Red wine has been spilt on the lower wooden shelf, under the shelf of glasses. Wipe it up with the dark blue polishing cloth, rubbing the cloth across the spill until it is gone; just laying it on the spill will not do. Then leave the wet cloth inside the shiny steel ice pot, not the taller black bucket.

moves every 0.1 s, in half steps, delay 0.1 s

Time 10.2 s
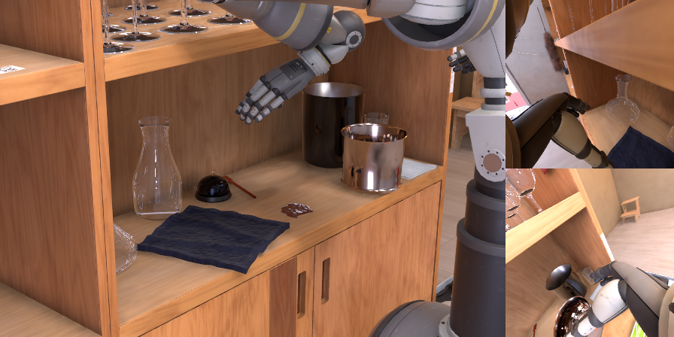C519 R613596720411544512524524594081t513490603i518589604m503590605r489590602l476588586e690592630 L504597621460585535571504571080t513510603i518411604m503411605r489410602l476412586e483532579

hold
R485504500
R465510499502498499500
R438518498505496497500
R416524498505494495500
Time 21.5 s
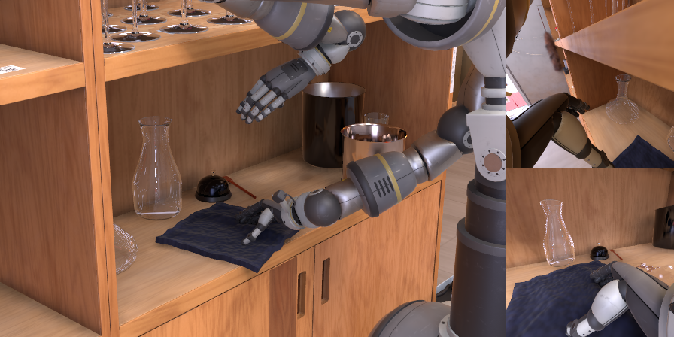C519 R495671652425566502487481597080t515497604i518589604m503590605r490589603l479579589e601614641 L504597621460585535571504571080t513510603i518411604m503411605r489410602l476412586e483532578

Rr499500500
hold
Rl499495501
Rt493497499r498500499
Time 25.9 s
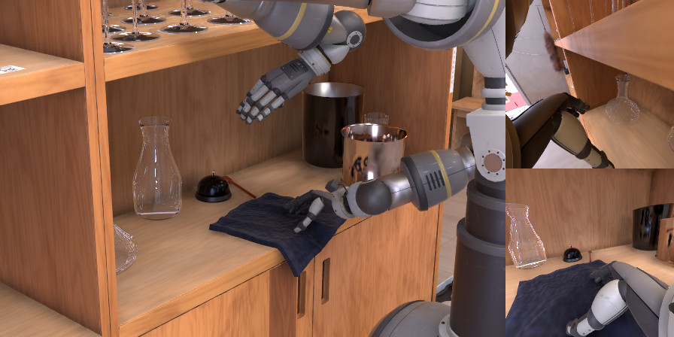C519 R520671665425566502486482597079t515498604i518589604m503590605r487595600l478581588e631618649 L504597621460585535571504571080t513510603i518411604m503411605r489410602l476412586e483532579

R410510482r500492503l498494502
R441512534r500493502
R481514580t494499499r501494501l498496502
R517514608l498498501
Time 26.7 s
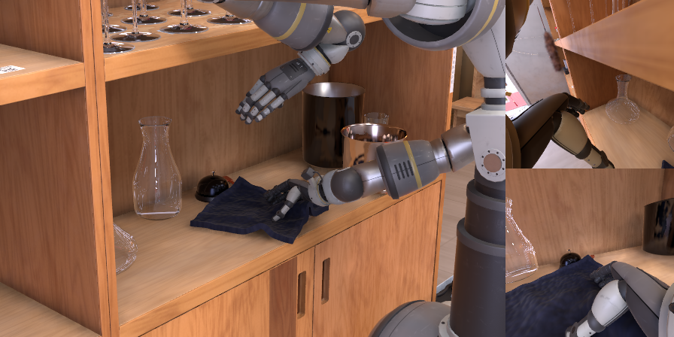C519 R512671685424565501486482597081t514493603i518589604m503590605r491585603l481574590e619617656 L504597621460585535571504571080t513510603i518411604m503411605r489410602l476412586e483532578

R553516556l497501500
R515516514r496504499l497501500
R477514471
R447514436r496502500l497500500
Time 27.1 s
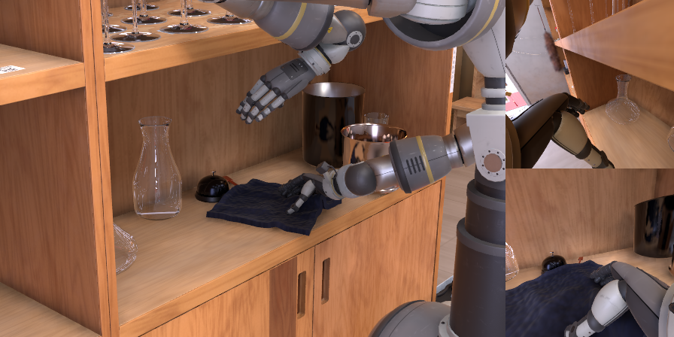C519 R519671693424565502486482597081t515494603i518589604m503590605r490591602l481578589e627616661 L504597621460585535571504571080t513510603i518411604m503411605r489410602l476412586e483532578

R431512417
R429510410r498497501l498497501
R434510414r499495501l497496502
R447510420r500494502
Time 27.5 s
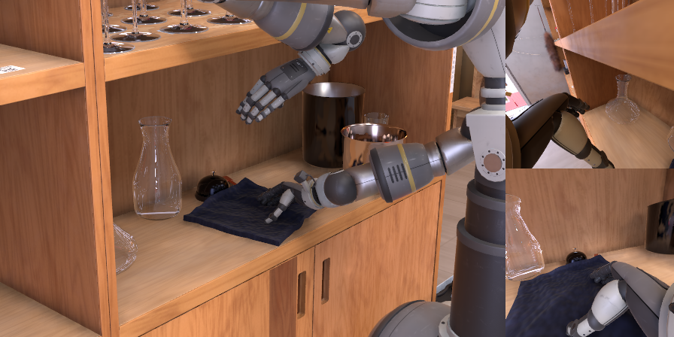C519 R505671677424566501486482597079t514498604i518589604m503590605r488594601l480580588e615617652 L504597621460585535571504571080t513510603i518411604m503411605r489410602l476412586e483532579

R468510433r500494502l498495502
R509512473
R549514519r500495501
R575514553t494497499
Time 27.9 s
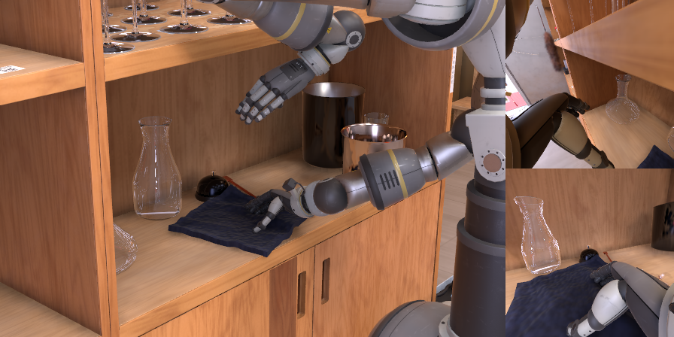C519 R503671669424565501486482597081t514496604i518589604m503590605r490589602l481576590e612617646 L504597621460585535571504571080t513510603i518411604m503411605r489410602l476412586e483532578

R585516570
R584516581
R581518584r497501500
R571518575r497502500l495500500
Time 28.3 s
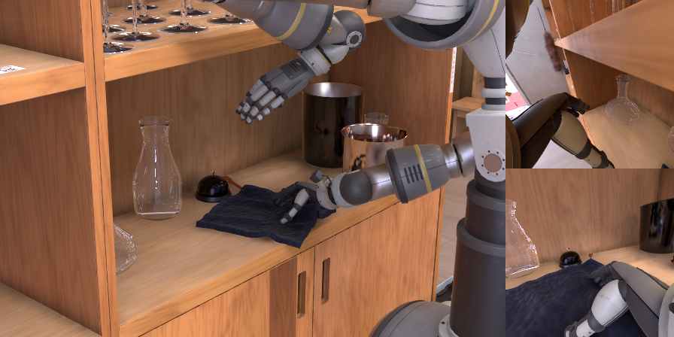C519 R517671681424565501486482597081t515493603i518589604m503590605r491587603l482575590e624618651 L504597621460585535571504571080t513510603i518411604m503411605r489410602l476412586e483532578

R555516558r496503500l495501500
R520516518
R487516480r495502500
R461514452t491501500r495501500
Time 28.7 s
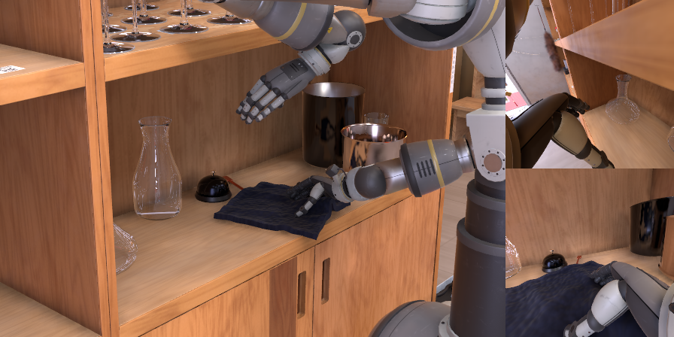C519 R524672689424565502486482597081t516494603i518589604m503590605r490591602l481578589e632617656 L504597621460585535571504571080t513510603i518411604m503411605r489410602l476412586e483532578

R445512435
R437512425
R434512420r499495502l497495502
R435512418t492497498r499494502
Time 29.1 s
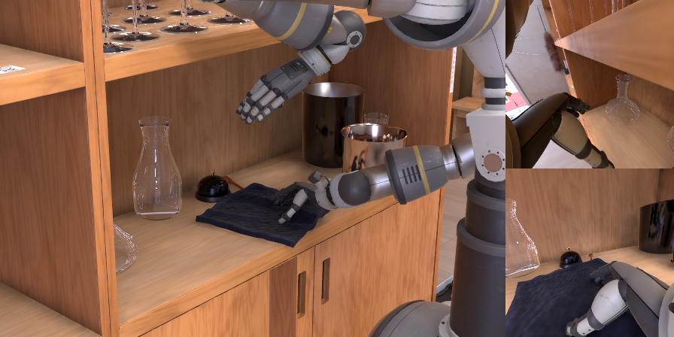C519 R511671675425566502486482597079t515498604i518589604m503590605r488594601l479580588e620618646 L504597621460585535571504571080t513510603i518411604m503411605r489410602l476412586e483532579

R434510420r500494502l498494502
R439512426r500494502l498494502
R443510433t494496499r500494502
R452510441l498495502
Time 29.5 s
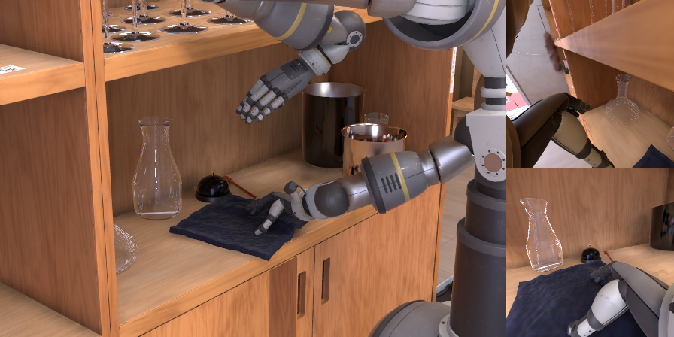C519 R500671661425566502486482597079t513498603i518589604m503590605r488591602l479578589e609616640 L504597621460585535571504571080t513510603i518411604m503411605r489410602l476412586e483532579

R462510450t495496499r500495501
R479512471l499496501
R493512488r500496501
hold
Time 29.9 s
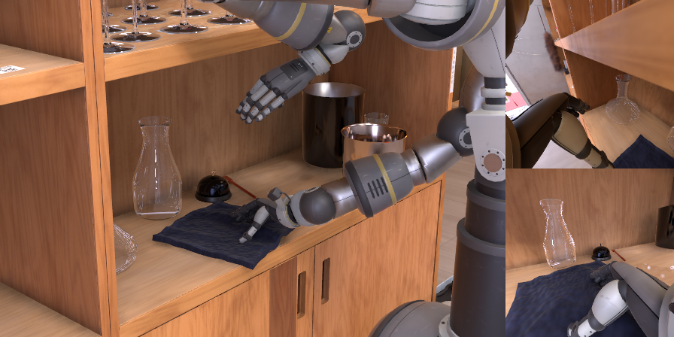C519 R493671654425566502486482597080t513497603i518589604m503590605r489588603l479576590e600613636 L504597621460585535571504571080t513510603i518411604m503411605r489410602l476412586e483532579

Rt496497499r500498501
hold
hold
Rr500499500l499496501
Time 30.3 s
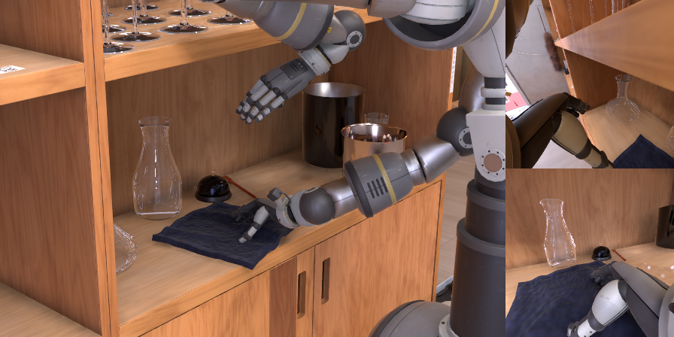C519 R493671654425566502486482597080t513497603i518589604m503590605r490589603l480577589e599613636 L504597621460585535571504571080t513510603i518411604m503411605r489410602l476412586e483532578

hold
hold
hold
Rr499500500
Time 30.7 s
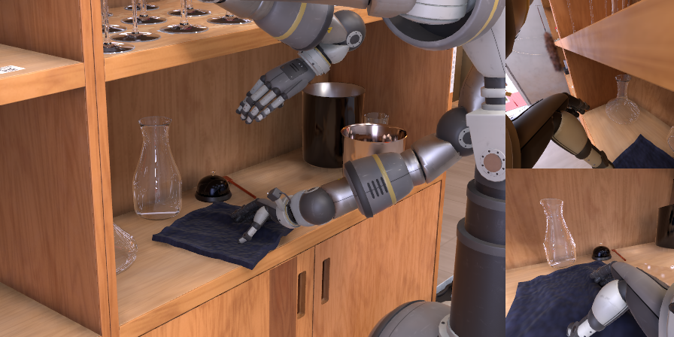C519 R493671654425566501486482597080t514497603i518589604m503590605r490589602l480576589e599613636 L504597621460585535571504571080t513510603i518411604m503411605r489410602l476412586e483532578

hold
hold
hold
hold
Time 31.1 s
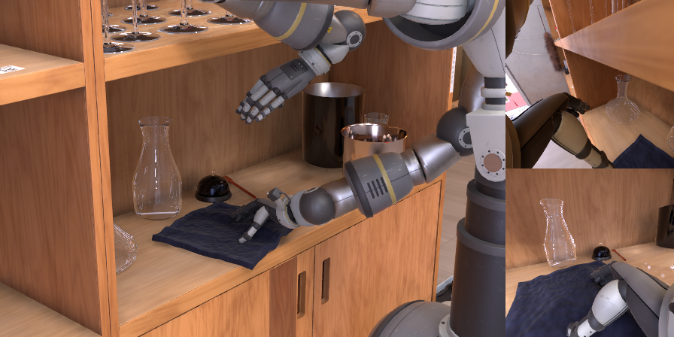C519 R493671654425566501486482597080t514497603i518589604m503590605r490589602l480576589e599613636 L504597621460585535571504571080t513510603i518411604m503411605r489410602l476412586e483532578

Rr499500500
Rr498501500
hold
hold
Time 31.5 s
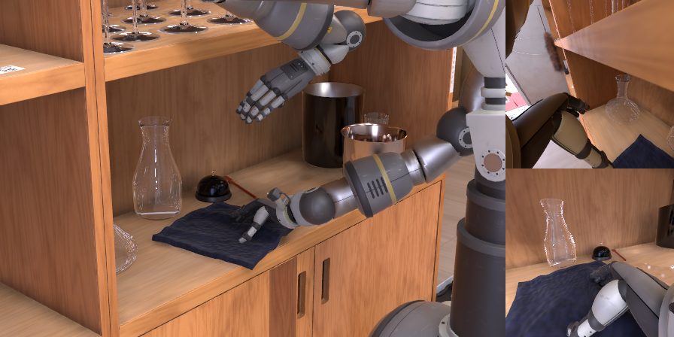C519 R493671653425566501486482597080t514497603i518589604m503590605r490589602l480576589e599613636 L504597621460585535571504571080t513510603i518411604m503411605r489410602l476412586e483532578

hold
hold
hold
Rr499501500
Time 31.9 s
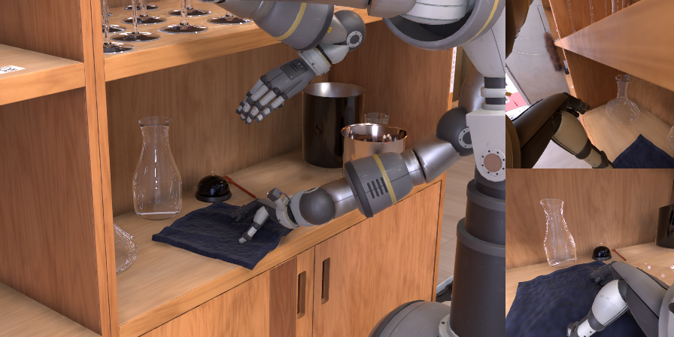C519 R493671653425566501486482597080t514497603i518589604m503590605r489590602l480576589e599613636 L504597621460585535571504571080t513510603i518411604m503411605r489410602l476412586e483532578

hold
hold
hold
hold
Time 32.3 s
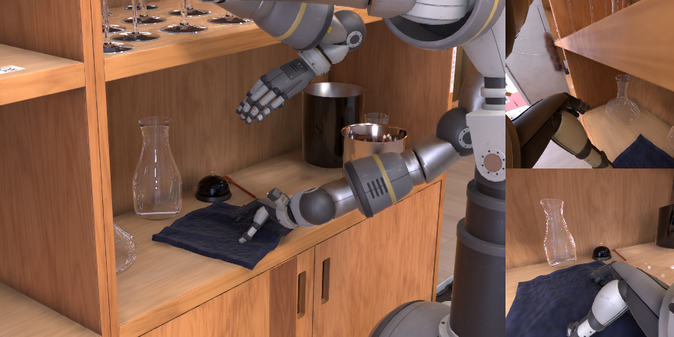C519 R493671653425566501486482597080t514497603i518589604m503590605r490590602l480576589e599613636 L504597621460585535571504571080t513510603i518411604m503411605r489410602l476412586e483532578

hold
Rr499501499
hold
hold
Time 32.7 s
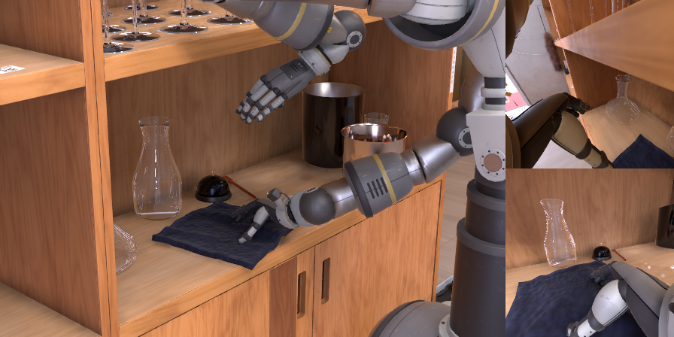C519 R493671653425566501486482597080t514497603i518589604m503590605r490590602l480576589e599613636 L504597621460585535571504571080t513510603i518411604m503411605r489410602l476412586e483532578

Rr499502500
hold
hold
hold
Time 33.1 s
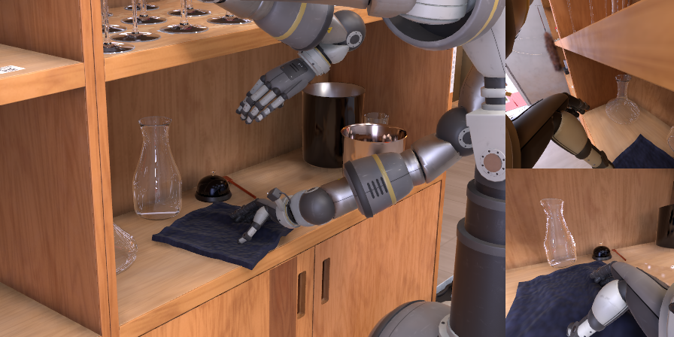C519 R493671653425566501486482597080t514497603i518589604m503590605r490591602l480576589e599613636 L504597621460585535571504571080t513510603i518411604m503411605r489410602l476412586e483532578

hold
Rr498500500
hold
hold
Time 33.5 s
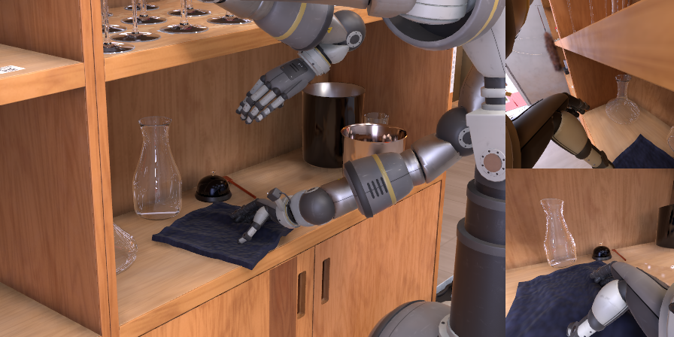C519 R493671653424566501486482597080t514497603i518589604m503590605r489590602l480576589e599613636 L504597621460585535571504571080t513510603i518411604m503411605r489410602l476412586e483532578

hold
Rr499500500
R502510499t497505503i500498501m500498500r500498500l495489504
R502508499502500501500t498509502i500495501m500495500r500495500l496487503
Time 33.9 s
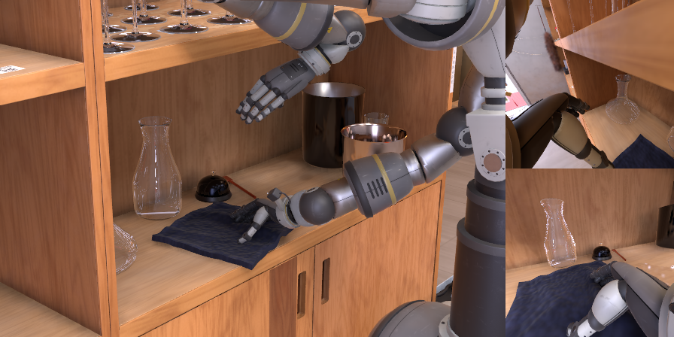C519 R493671653424566501486482597080t514497603i518589604m503590605r489590602l480576589e599613636 L504597621460585535571504571080t513510603i518411604m503411605r489410602l476412586e483532578

R502508499504500501500t499507501m500495500r500494500l497494502
Rt498502499i500495500m500495500r500494500l497498501
R502508499502500501500t498501499i500495500m500495500r500494500
R502508499504500501500t497503499i500495500m500495500r500494500
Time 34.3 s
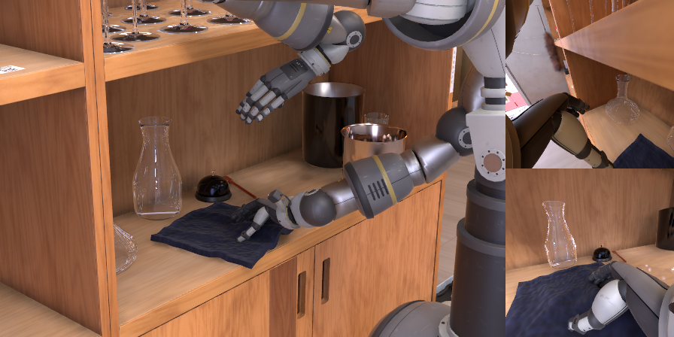C519 R493671653424565503486479597068t515503605i518582605m503584605r490584602l480573591e599613636 L504597621460585535571504571080t513510603i518411604m503411605r489410602l476412586e483532579

R502506501504500501500t497505500i500495500m500495500r500494500
R502506501504500499500t497506500i500495500m500495500r500494501l497499500
R501508502504500499500t497506500i500495500m500495500r500494501
R501508502504500501500i500495500m500495500r500494500
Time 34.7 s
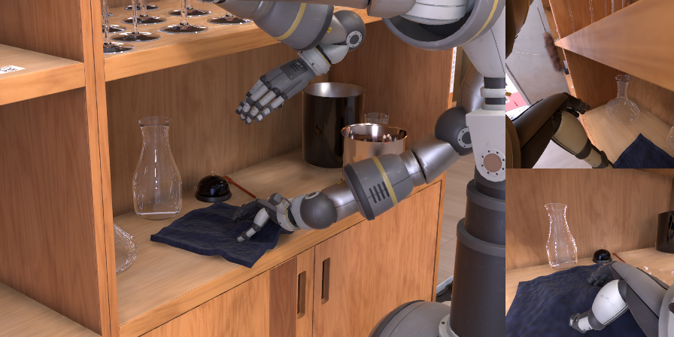C519 R493671653424565505486476596057t516507605i518575605m503577605r490579602l479573591e599613636 L504597621460585535571504571080t513510603i518411604m503411605r489410602l476412586e483532579

R501506502506502502500t497504500i500495500m500495500
R502508501506502500500t497504500i500495500m500495500r499495500
R502508501506500500500t496504500i500495500m500495500r499495500
R503508503506500500500t496503500i500495500m500495500r500495500
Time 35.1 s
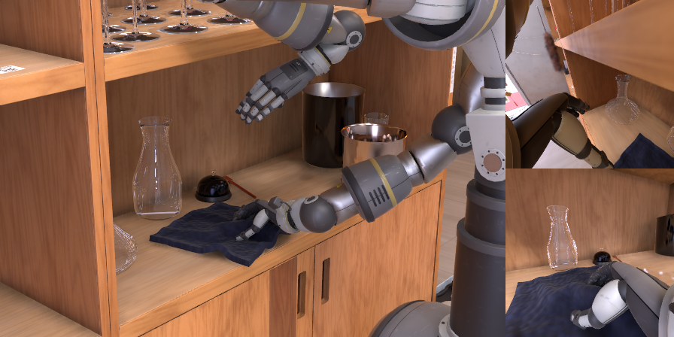C519 R493671653423564508486472595046t517511604i518569605m504571605r490575602l479572591e597612636 L504597621460585535571504571080t513510603i518411604m503411605r489410602l476412586e483532579

R503508503t496503500i500495500m500495500r500495500
Rt496503500i500495500m500495500r500495500
Rt496503500i500495500m500495500r500495500
Rt496503500i500495500m500495500r500495500
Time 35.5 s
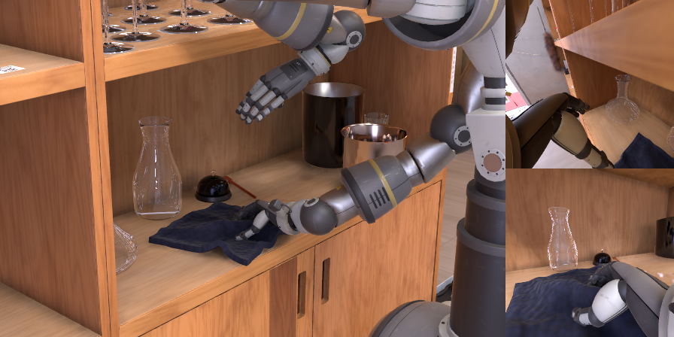C519 R493671653423563509486470594037t517515605i517563605m504565605r490571602l479572591e596612636 L504597621460585535571504571080t513510603i518411604m503411605r489410602l476412586e483532579

R503508503t496503500i500495500m500495500r500495500
Rt496503500i500495500m500495500
Rt496503500i500495500m500495500r499495500
Rt496503500i500495500m500495500
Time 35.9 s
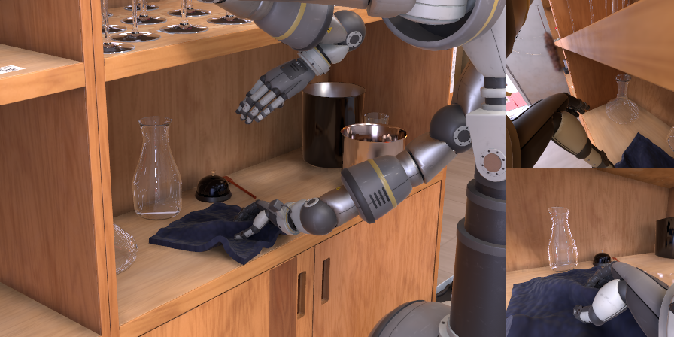C519 R493671653423563509486470594027t516518605i517557605m504559605r490570602l479572591e596612636 L504597621460585535571504571080t513510603i518411604m503411605r489410602l476412586e483532578

Rt496504500i500494500m500495500
R503510503t497504500i500494500m500494500r500498500
Rt497504500i500494500m500494500r499500500
R503508503t497504500i500494500m500494500
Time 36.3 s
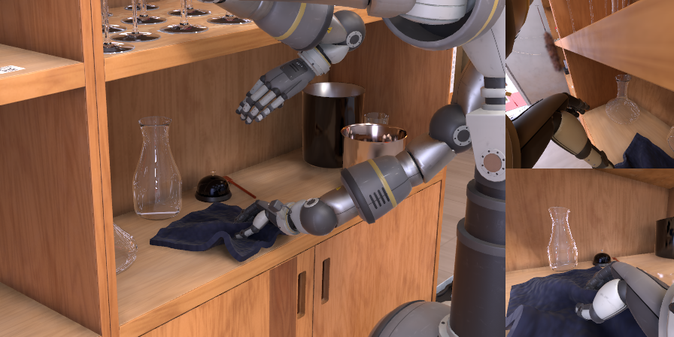C519 R493671653423563510486469594016t515523605i517550606m504553606r490570602l479572591e596612636 L504597621460585535571504571080t513510603i518411604m503411605r489410602l476412586e483532579

Rt497504500i500493500m500493499r499500500
Rt498505500i500493499m500492499
Rt498505500i500491498m500496499
Rt498506499
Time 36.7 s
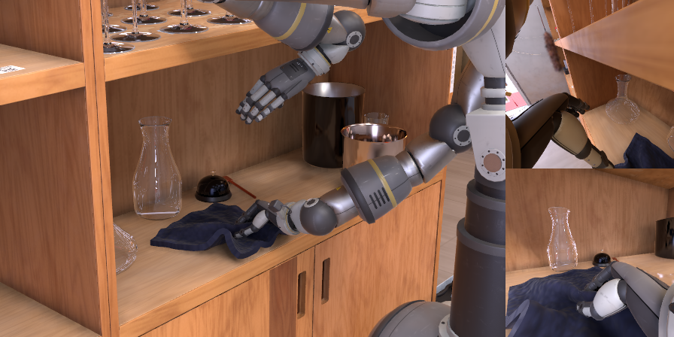C519 R493671653423563510486469594010t515525605i518546606m503551607r490569602l479572591e596612636 L504597621460585535571504571080t513510603i518411604m503411605r489410602l476412586e483532579

Rt498504499i500496499m500496498l498498501
Rt500519493i498488495m500491496r499498500
Rt502534483i497479490m501486494r500496500l498497501
Rt505543473i497473485m501484492r500494499
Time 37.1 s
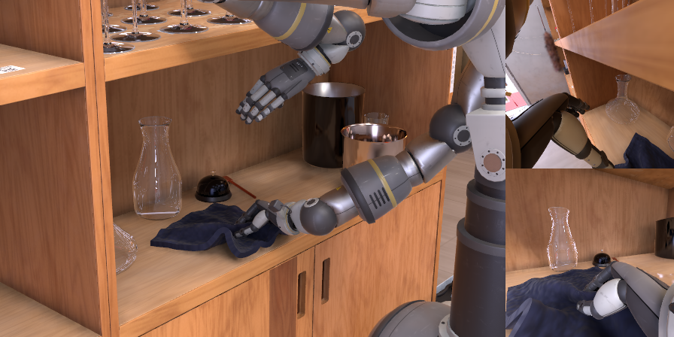C519 R493671653423563510486469594007t515527605i517545606m503549606r490568602l479571592e596612636 L504597621460585535571504571080t513510603i518411604m503411605r489410602l476412586e483532579

R502508501t505541473r499494499
R503494503498502499500r499494499
R512480509498504501500e530514510
R525458521495508503500r499495500e551520524
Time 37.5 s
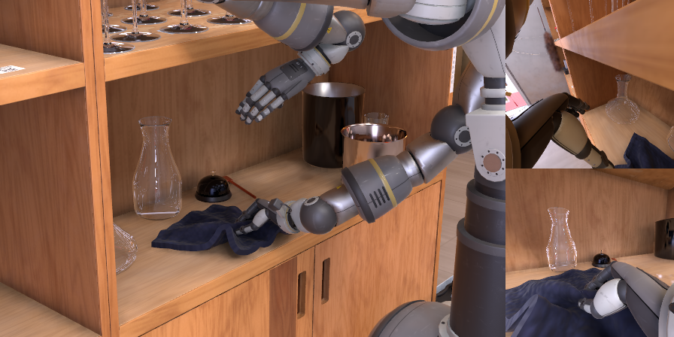C519 R493670654423564510487469594003t515530604i518545606m505546605r490562601l478569592e597612636 L504597621460585535571504571080t513510603i518411604m503411605r489410602l476412586e483532579

R535432532495512505500m499487493r500496500e564522538
R538414535495516505500r500496500e561516550
R540412536493516502500r500496500e553512549
R538410535493516502500i496472484r500497500e545508533
